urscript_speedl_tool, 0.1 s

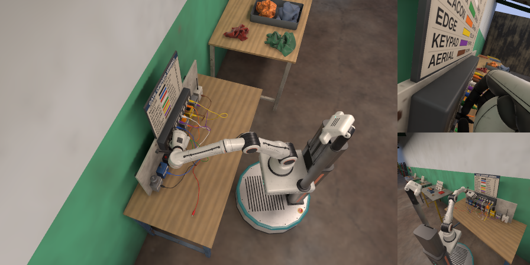R -248 1570 857, -28 88 39, 31 -31 90, 1, tips 23 50 155, 26 80 157, 9 65 89, -14 61 79, -31 60 72. Base. Camera 1819, -5 87 50, 100 5 0

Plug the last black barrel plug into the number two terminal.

speedl(in_tool([-0.007, 0.002, 0.001, 0.00, 0.00, 0.00]), a=5)
rq_move(247)
set_thumb([0.009, -0.021, -0.001])
set_index([0.002, 0.023, 0.000])
set_middle([0.000, 0.000, 0.000])
set_ring([0.000, 0.000, 0.000])
set_little([0.000, 0.000, 0.000])
set_base([0.000, 0.000, 0.00])
